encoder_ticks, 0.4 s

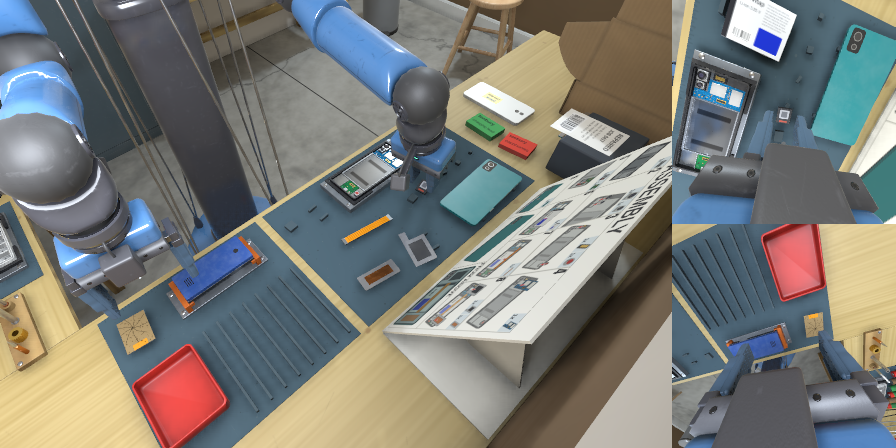R joints -1 3 106 0 -109 1, 448 -206 136, 0 0 -100, 0 -100 0, 94. L joints 0 5 84 -15 -94 107, 445 272 35, -8 26 -96, 95 30 0, 31. Torso joints 810. Base. Camera 794 -123 581, -52 30 -80, 55 83 -4
2031,2081,3254,2048,809,2065,94,2046,2100,3007,1877,982,3267,31,810,0,0,2048

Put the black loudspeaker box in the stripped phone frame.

2031,2081,3253,2048,809,2065,94,2046,2100,2997,1876,995,3269,31,810,0,0,2048
